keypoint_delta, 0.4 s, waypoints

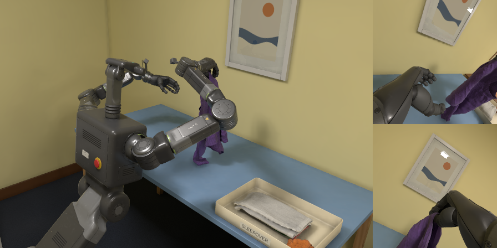R 129 453 1659, 39 74 55, 56 -66 50, 0, tips 12 43 124, 21 51 126, 1 50 126, -12 47 122, -28 49 109. L -60 601 1851, 55 46 -70, -80 7 -59, 63, tips 15 -8 124, 21 -86 125, 4 -86 126, -13 -86 122, -27 -85 110. Base. Camera 1721, 1 40 92, 100 -3 0

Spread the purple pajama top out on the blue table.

R488469500527486500523483499t507531484i497481491m503489494r500501500l500500500 L474538525510454487502464483t500500500i501500500m501500500r500500500l499496499 B500500500
